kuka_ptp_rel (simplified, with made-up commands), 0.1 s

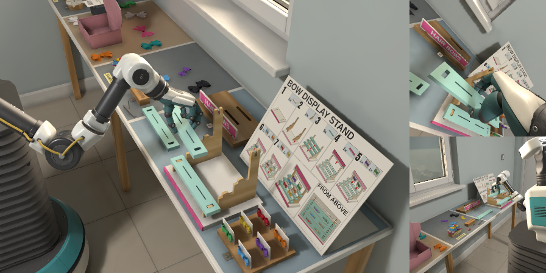R joints 51 32 98 20 -99 -4, 589 -450 928, 3 -23 -97, 100 -5 4, 37, tips 14 17 124, 23 69 126, 6 70 126, -10 43 56, -22 42 51. Torso joints 207. Base. Camera 180 -1372 1735, 35 68 -64, 89 -46 0

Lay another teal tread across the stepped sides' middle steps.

PTP_REL {A1 -0.39, A2 2.89, A3 -2.61, A4 2.87, A5 2.79, A6 -1.30}
GRIP(22.5)
